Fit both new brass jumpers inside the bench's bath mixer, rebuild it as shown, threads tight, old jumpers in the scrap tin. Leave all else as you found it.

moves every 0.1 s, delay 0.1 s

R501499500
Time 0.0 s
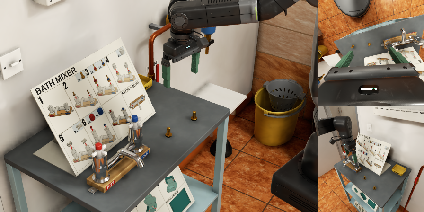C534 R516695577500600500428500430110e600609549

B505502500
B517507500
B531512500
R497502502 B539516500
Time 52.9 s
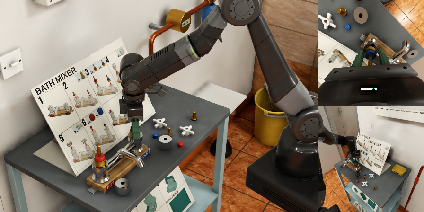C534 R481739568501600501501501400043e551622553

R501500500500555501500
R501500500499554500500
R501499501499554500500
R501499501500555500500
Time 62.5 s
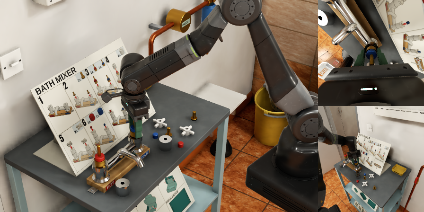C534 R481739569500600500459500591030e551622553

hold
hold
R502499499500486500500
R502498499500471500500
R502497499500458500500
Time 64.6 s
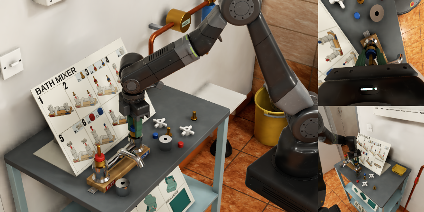C534 R480739568500600500563500423030e551622553

R503497500500444500500
R503497500500444500500
R503497500500444500500
R503497500500444500500
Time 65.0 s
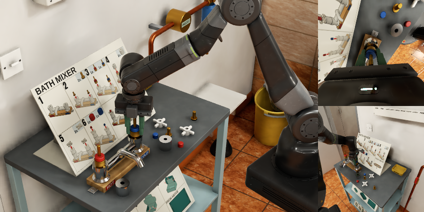C534 R481739568500600500600500496030e551622553

R503497500500444500500
R502497500500444500500
R502497500500446500500
R502497500500454500500
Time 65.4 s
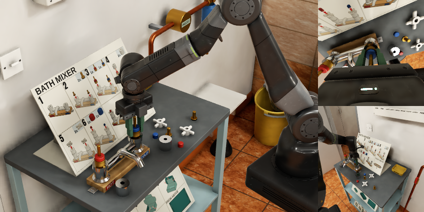C534 R481739568500600500570500571030e551622553

R502497500500465500500
R502497500500481500500
R502497500500493500500
hold
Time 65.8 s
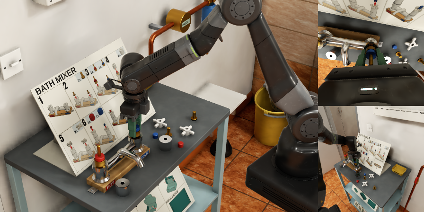C534 R481739569500600500535500594030e551622553

hold
R502497499500500500513
hold
hold
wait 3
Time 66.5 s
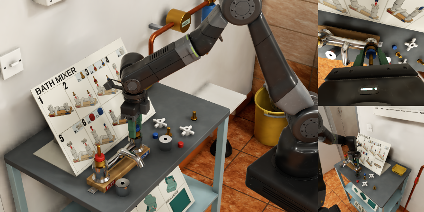C534 R481739568500600500534500594043e552622553

R501500501500502500500
R501499501500514500500
R501499500500527500500
R501499500500540500500
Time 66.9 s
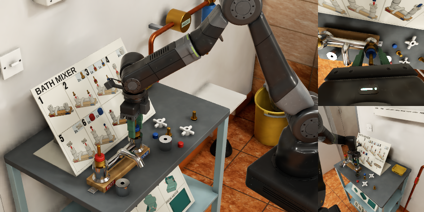C534 R481739568500600500543500591043e552622553

R501500500500550500500
R501500500500554501500
R501499500500555501500
R502499500500555500500
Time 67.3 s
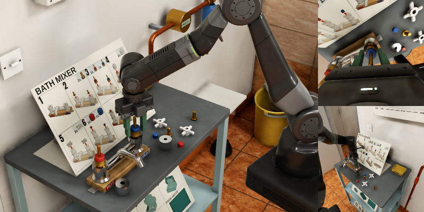C534 R481739568500600500591500542043e552622553

R502499500500555500500
R501499500500555500500
R501499500500555500500
R501500501500555500500
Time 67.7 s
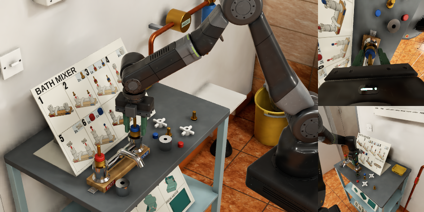C534 R481739568500600500592500460043e552622553

R501500500500555500500
R501499500500555500500
R501499500500555500500
R501499500500555500500
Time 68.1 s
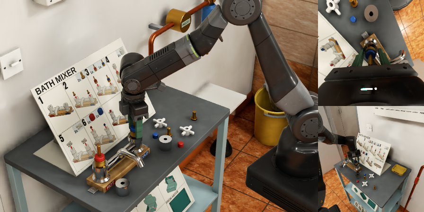C534 R481739568500600501532500405043e551622553

R502500500500555500500
R502500500500555501500
R501499500500555501500
R501499500500555500500
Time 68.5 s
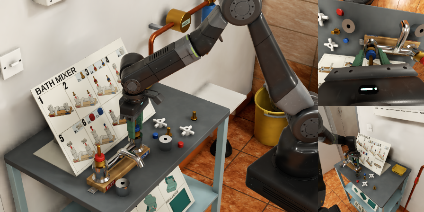C534 R481739568500600500451501413043e551622553

R501499500499555500500
R501499500500555500500
R501499501500554500500
R501500500500554500500
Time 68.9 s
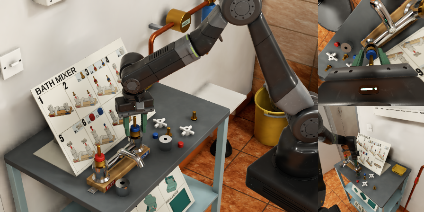C534 R481739568501600500402501478043e551622553

R501500500500555501500
R501499500500555501500
R502499500500553500500
R502499500500545500500
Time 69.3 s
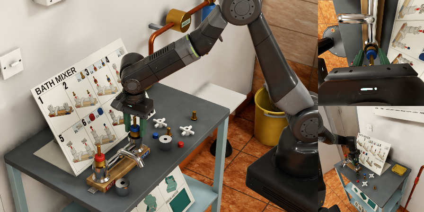C534 R481739568500600500418500557043e551622553

R501500500500534500500
R501499500500519500500
hold
R501499500
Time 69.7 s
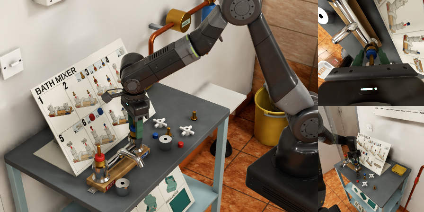C534 R481739568500600500457500590043e551622553

R501499500500500500460
R501499500500500500460
R501499500500500500460
R501500500500500501465
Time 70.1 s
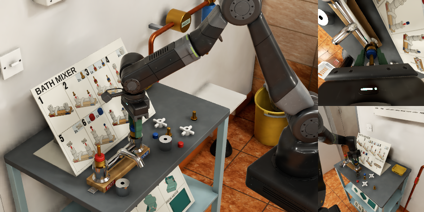C534 R481739569500600500458500591030e551622553

hold
R502500499500500500500
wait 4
R502499499500487500500
R502498499500472500500
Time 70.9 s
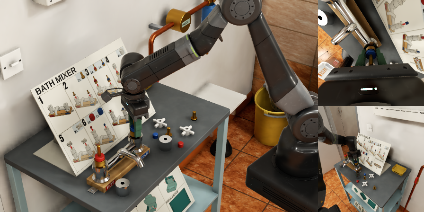C534 R481739569500600500456500590030e551622553

R502498499500458500500
R502497499500449500500
R502497499500445500500
R502497499500444500500
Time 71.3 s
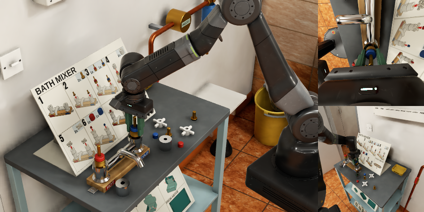C534 R481739569500600500410500544030e551622553

R502497499500444500500
R503497499500445500500
R503497499500445500500
R503497499500444500500
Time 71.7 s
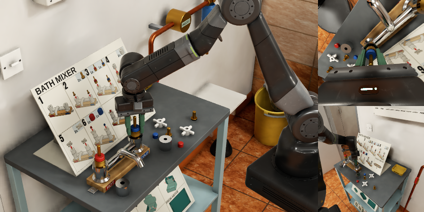C534 R480739569500600500407500463030e551622553

R503497499500444500500
R503497499500444500500
R503497499500444500500
R503497499500444500500
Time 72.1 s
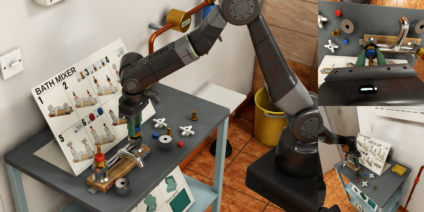C534 R480739569500600500465500406030e551622553

R503497499500444500500
R503497499500446500500
R503497499500454500500
R503497499500465500500
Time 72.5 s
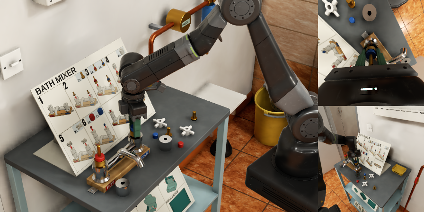C534 R480739568500600500543500410030e551622553

R503497500500480500500
hold
hold
hold
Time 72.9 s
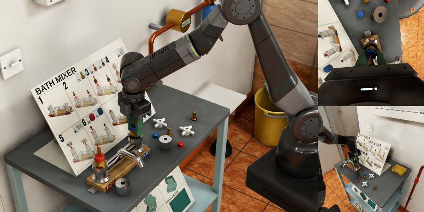C534 R481738568500600500564500423030e552622553

R503492500
R503485500
R502478499500502500500
R503475498500505500500
R505481497500511500500
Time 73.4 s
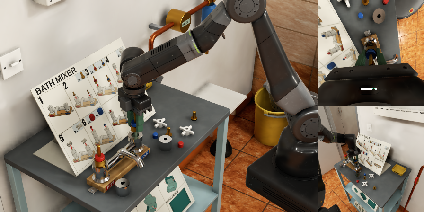C534 R481733568500600500563500422030e555620553

R507490495500516500500
R507496495500518500500
R507499495500519500500
R507502495500519500500
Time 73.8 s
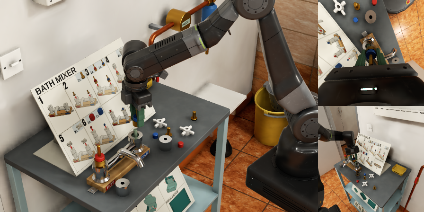C534 R483728566500600500545500411030e559618552

R507503495500518500500
R508505494500518500500
R508506494500519500500
R507506495500519500500
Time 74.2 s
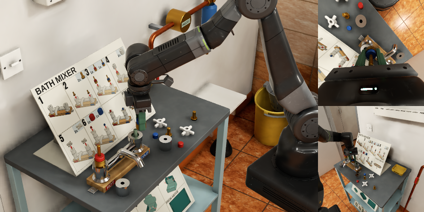C534 R486730564501600500518500402030e560617551

R507507495500518500500
R507509495500518501500
R507511495500518501500
R507512495499518500500
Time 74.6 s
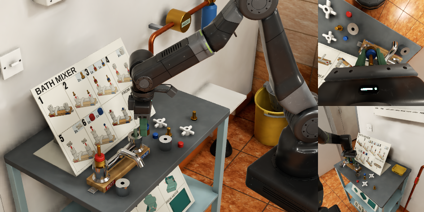C534 R488734562500600501489501401030e560617550

R507513495499519500500
R507516495500519500500
R507520495500518500500
R507527495500517500500
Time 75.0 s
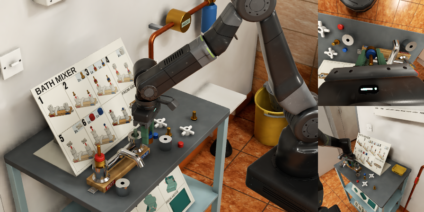C534 R491740559500600500462500408030e558618549

R507531496500516500500
R505530497500510500500
R502524499
R501517500
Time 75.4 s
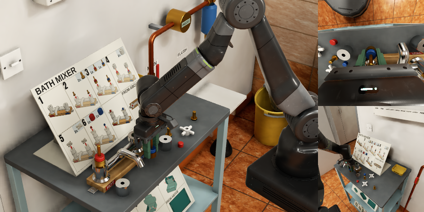C534 R493753557501600500442501418030e551623547

R501510500
R501503500
hold
R501500500500501500500
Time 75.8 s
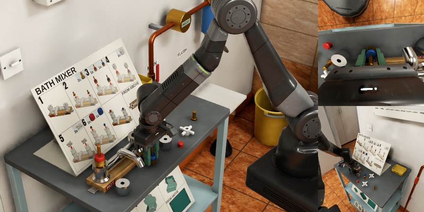C534 R493758557500600500442500418030e547625547

hold
hold
R501500500500500500520
hold
hold
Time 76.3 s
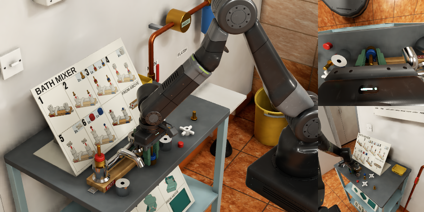C534 R493758557500600500442500419030e547625547

hold
hold
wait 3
R501492501
R501483501
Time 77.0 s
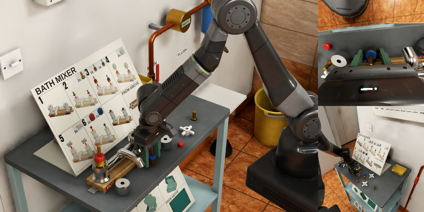C534 R493759557501600500442500419050e547625547

R501469500
R501458499
R499457498500502500500
R496463497500505500500
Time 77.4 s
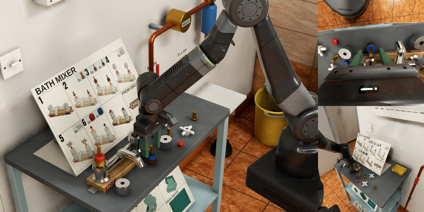C534 R493746557500600500442500419050e555620548

R489469493500511500500
R482474489500516500500
R480479487500519500500
R480482487500520500500
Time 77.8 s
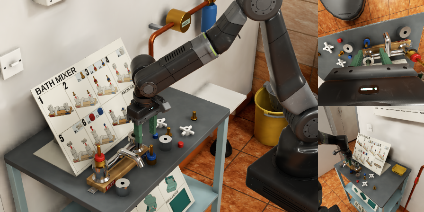C534 R488732554500600500430500429050e561617547

R480484487500519500500
R480486487500519500500
R480488487499519500500
R480488487499519500500
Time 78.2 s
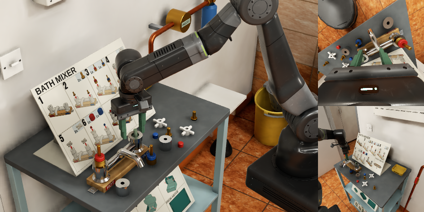C534 R479725548501600501412501453050e558619545

R481489487500519501500
R481491487500519501500
R480492487500519500500
R480493487500519500500
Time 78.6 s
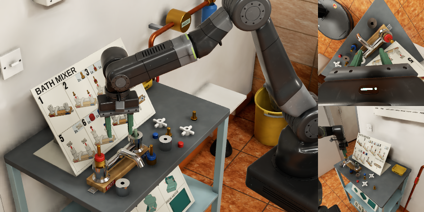C534 R470721542500600500402500481050e553622542

R480495487500519500500
R481498488500518500500
R483505489500516501500
R486513490500514501500
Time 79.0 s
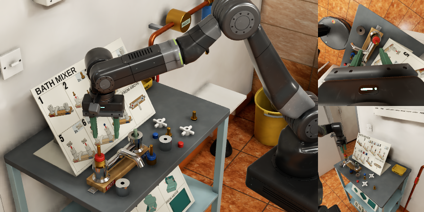C534 R460719537501600500400501509050e546627539

R492524494500508500500
R498532498
R501534501
R502531501499500501500
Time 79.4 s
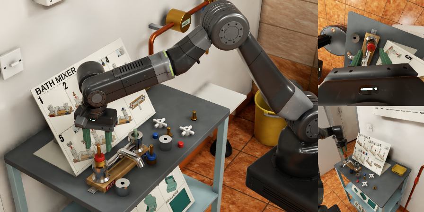C534 R456729534501600500403501522050e540632537

R502522500
R501513500
R501506500
hold
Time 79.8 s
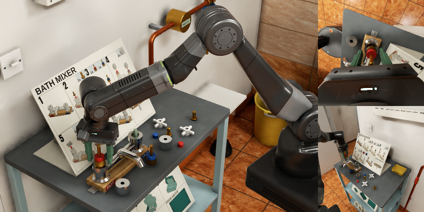C534 R456739534500600499403500522050e537635536

hold
R501499500500500500460
R501499500500500500460
R501499500500500500460
hold
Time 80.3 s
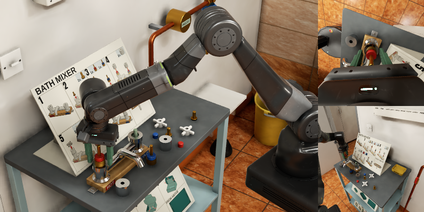C534 R456740534500600500403500522050e537635536

R501499500500500500463
hold
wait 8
R502498500500483500500
R502498500500465500500
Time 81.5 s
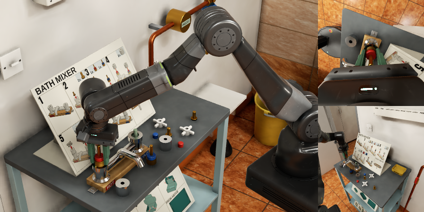C534 R456740534500600500403500522030e537635536

R502497500500453500500
R502497500500447500500
R502496500500445500500
R502496500500445500500
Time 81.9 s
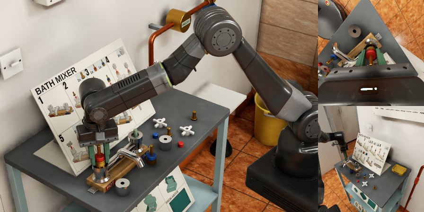C534 R456740534500600500409500459030e537635536

R502496500500445500500
R502496500500445501500
R502496500500445501500
R502496500500445500500
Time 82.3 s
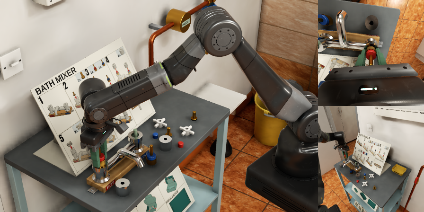C534 R456740534500600500469500405030e537635536

R502496500500445500500
R502496500500445500500
R502496500500444500500
R502496500500444500500
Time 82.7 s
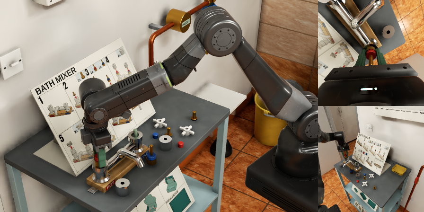C534 R456740534500600500550500413030e537635536

R502496500500445500500
R502496500500445500500
R502496500500445500500
R502496500500445500500
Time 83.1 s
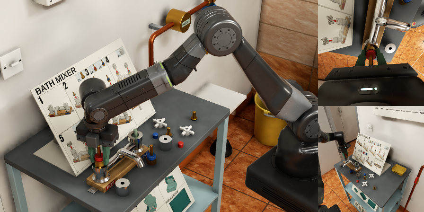C534 R456740534500600501598500479030e537635536

R502496500500445500500
R502496500500445500500
R502496500500445500500
R502496500500446500500
